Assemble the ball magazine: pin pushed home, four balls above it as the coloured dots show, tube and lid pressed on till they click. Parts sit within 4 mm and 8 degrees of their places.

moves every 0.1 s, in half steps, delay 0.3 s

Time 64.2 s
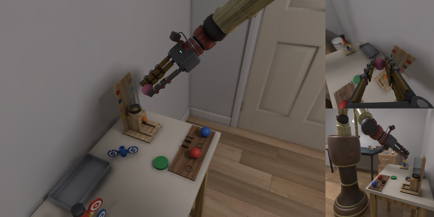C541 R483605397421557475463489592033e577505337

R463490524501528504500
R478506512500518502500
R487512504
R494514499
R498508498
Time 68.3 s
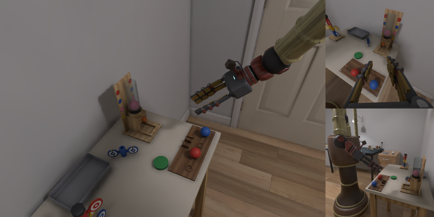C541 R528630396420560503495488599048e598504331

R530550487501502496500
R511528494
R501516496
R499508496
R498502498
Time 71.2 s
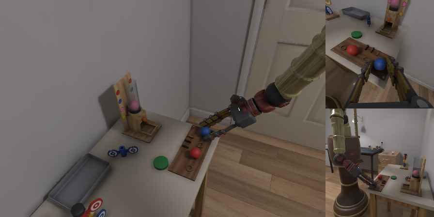C541 R535659393423564507497486599048e600525336

hold
R499496496
hold
R499492496
R504478497
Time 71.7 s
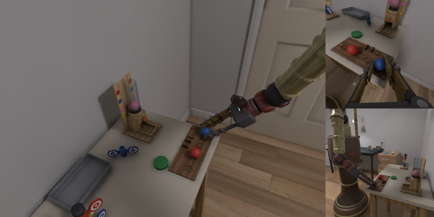C541 R536660393423564506496486599035e601526335

R506458497
R500434500e502458486
R488418500500502502500
R464408506499502504500
R444410507499504504500
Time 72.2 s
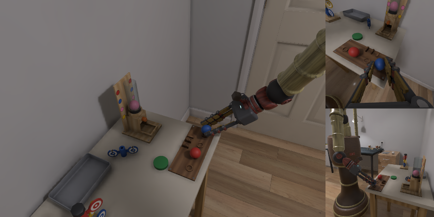C541 R536654393423564506497486599033e601522334

R427410514499504504500
R421414515499504504500
R417416516497502505500
R415420516499502506500
R414424518499504506500
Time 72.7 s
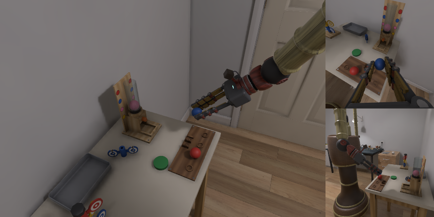C541 R524633396422562509500487599033e597507329

R414428516499504504500
R410426519499504504500
R410430517499504506500
R408436517499504506500
R406440518499504506500
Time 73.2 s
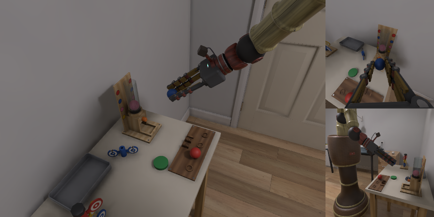C541 R502614401420559510504488599033e588498327

R404446520499506506500
R408456517499506506500
R425474512
R449490510501504504500
R472504505
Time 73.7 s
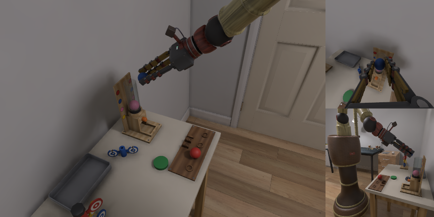C541 R478600406418556512508490599033e578495326

R488510502
R496510499
R500506500
hold
hold
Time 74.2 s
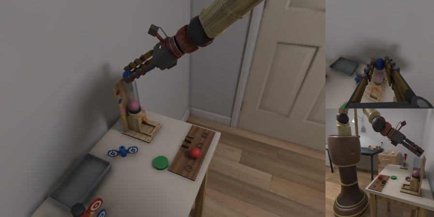C541 R467600408417555514510490599033e571499327

hold
hold
hold
R504496499
R506496499
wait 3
R502496500500500500515
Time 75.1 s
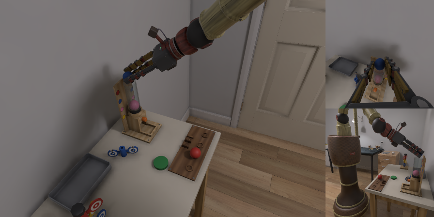C541 R467601408417554514510490599033e571500328

hold
hold
hold
hold
hold
R506494497
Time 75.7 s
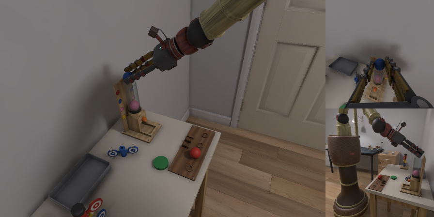C541 R467601408417554514510490599039e571500328

R518488497
R534482494
R552486485500498500500
R567498475500494498500
R579516465500492498500
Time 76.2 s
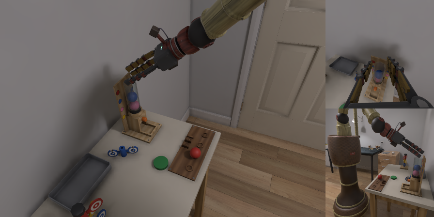C541 R469600408417554514510490599048e572499327

R584530458501490496500
R587544449501490496500
R585546448501490496500
R582552446499490496500
R581554448501490496500
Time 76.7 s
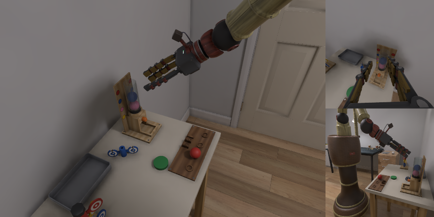C541 R487604400418556510505489599048e580494325

R576558447501490496500
R576560447501490496500
R572560448501490496500
R570564448501490494500
R568568448501490494500
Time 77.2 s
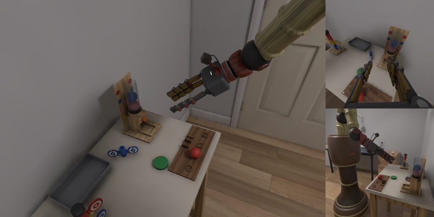C541 R507618387419558505497488599048e589495323

R565570449501490496500
R559572450501490496500
R549570455501490496500
R533556468501492496500
R517540481
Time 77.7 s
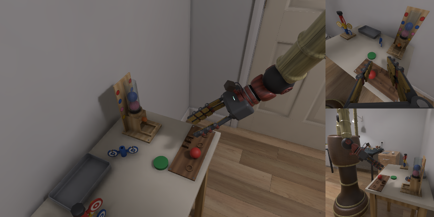C541 R524635374421561498488487598048e595502324

R505522491502496498500
R501514494500498498500
R498504498
hold
hold
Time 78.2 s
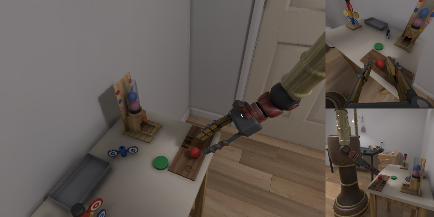C541 R530647368423563495482486597048e597510326

hold
hold
hold
R499496496
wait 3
R488518500
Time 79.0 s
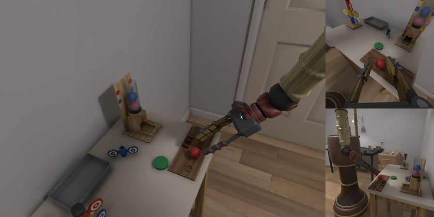C541 R529648368423563494482487598048e597510327

R478538500502502500500
R473550498
R478542502
R484530499
R489518498
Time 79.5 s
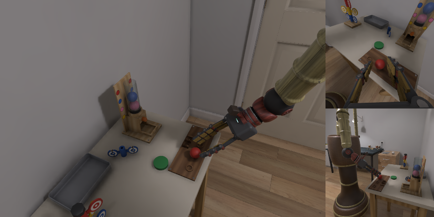C541 R526653368423564495483486598048e595514327

hold
hold
R502496500
hold
hold
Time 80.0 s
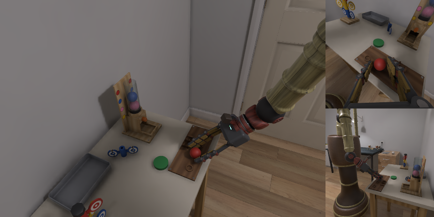C541 R523659368423564495483486598048e592521328

hold
R502498498500500500483
hold
hold
hold
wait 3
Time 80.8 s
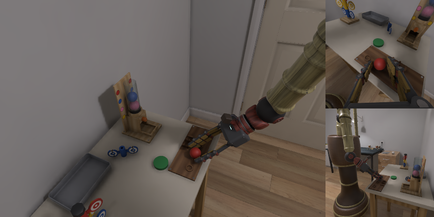C541 R523659368423564496483486598047e592521329

hold
R502492498
R504478499
R508458499
R503434506500502500497
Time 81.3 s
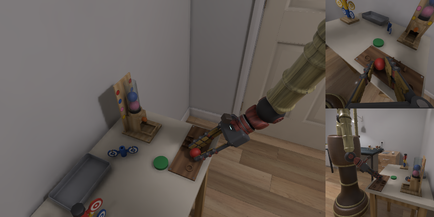C541 R523659368423564496483486598034e592521329

R494418513500504502500
R474408527498506502500
R457408533497506505500
R442410544497506505500
R436416545499508504500e477468494
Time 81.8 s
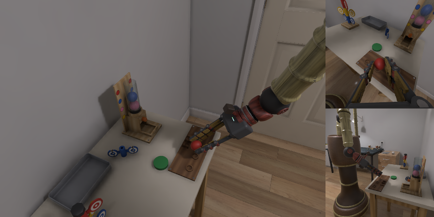C541 R523648370423563497485486598034e593511326

R433416550499508504500e476472492
R433420546499508504500e473480496
R431422550499508506500
R429428548499508506500
R427430551499510504500
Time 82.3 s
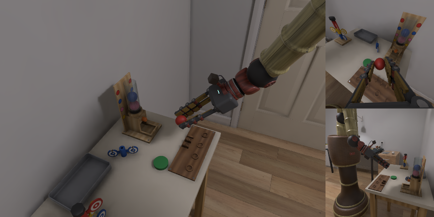C541 R509627381421561501492487599033e589500323

R425430551499510504500
R423434551499510506500
R421440551499510506500
R421446551499510506500
R423456549499510506500
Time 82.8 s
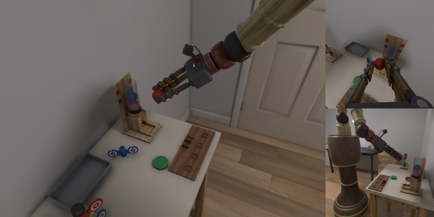C541 R491610394419558506500489599033e582494324

R439474536501510504500
R457490523501508504500
R477504510
R488510504
R496510501
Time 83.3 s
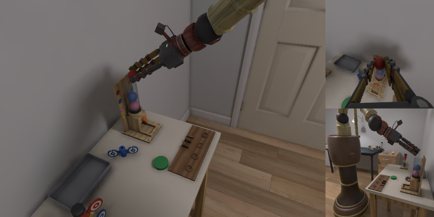C541 R471599406417555512508490599033e573495327

R498506500
hold
hold
R504494497500502500500
hold
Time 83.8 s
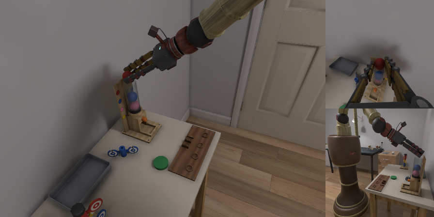C541 R467601408417554514510490599033e571499329

hold
R502498500500500500538
R502498500
hold
hold
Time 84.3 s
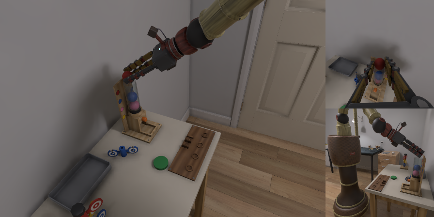C541 R467601408417554514511490599033e571499328

hold
hold
hold
hold
hold
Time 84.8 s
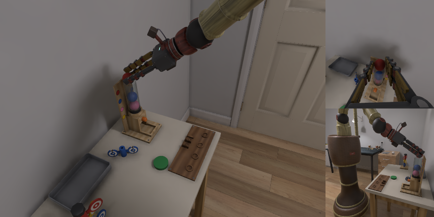C541 R467601408417554514511490599041e571499328

hold
hold
hold
R510492498
R520486497
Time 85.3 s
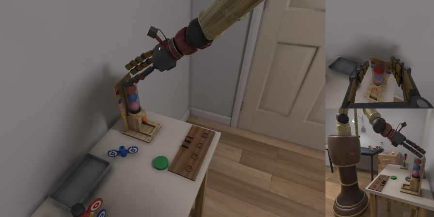C541 R467601408417554514511490599072e570499328

R531484493500498498500
R536488486499498494500
R540500475498498486500
R540518461494498477500
R540536447493496469500
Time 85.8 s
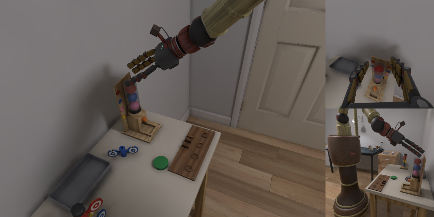C541 R470600408417555514510490599071e572497328

R538552437494494464500
R535564429494494463500
R532570424494494463500
R530576424494494463500
R528578424494492463500
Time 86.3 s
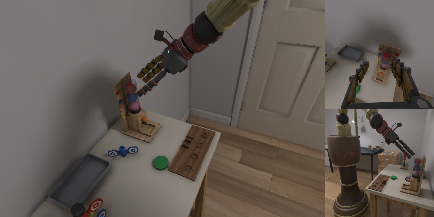C541 R479606397430570510506492600072e572488325

R524580427496492464500
R523580429496492464500
R521582432498494464500
R518582438498494464500e435544499
R515578445499492468500
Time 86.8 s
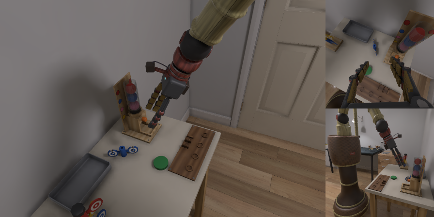C541 R486625379455589503498496600071e562485323

R513566457499494472500
R512550472498496478500
R508536485500498486500
R505520493501498492500
hold
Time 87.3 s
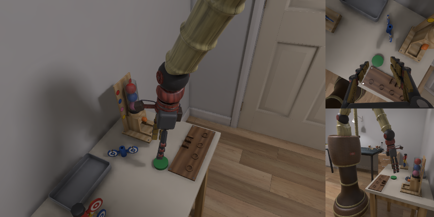C541 R490646365482598499492499600071e548493322

hold
hold
hold
hold
hold
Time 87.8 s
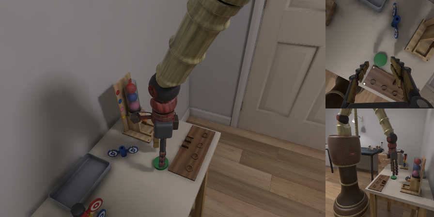C541 R490651363490599499491500600072e545498322

R504496501
hold
hold
hold
R500516500
R498534500
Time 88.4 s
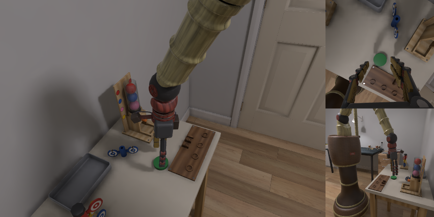C541 R490651363490599499491500600071e545498322

R500546498
R498540500
R502528500500502500500
R502516498
hold
hold
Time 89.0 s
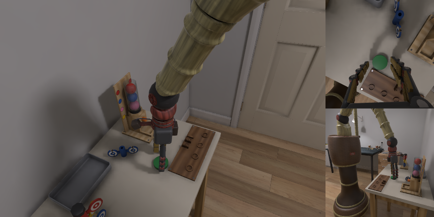C541 R490660363490599499491500600071e543505323

R504496499
hold
hold
R502496500500500500469
hold
